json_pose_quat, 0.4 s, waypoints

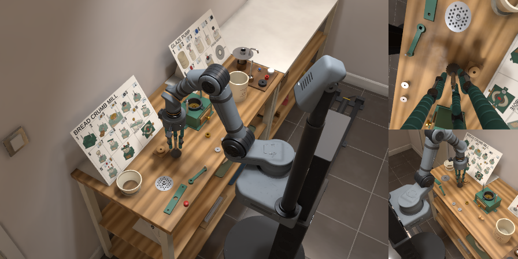R 500 65 84, 0 -1 -100, 47 88 -1, 34. Base. Camera -157 994 1423, 35 -58 -74, -86 -52 0
{"arm": {"position": [0.500, 0.065, 0.084], "rotation": [0.003, 0.241, 0.971, -0.004], "gripper": 0.034}, "base": [0.000, 0.000, 0.000]}

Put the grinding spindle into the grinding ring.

{"arm": {"position": [0.501, 0.065, 0.084], "gripper": 0.000}}
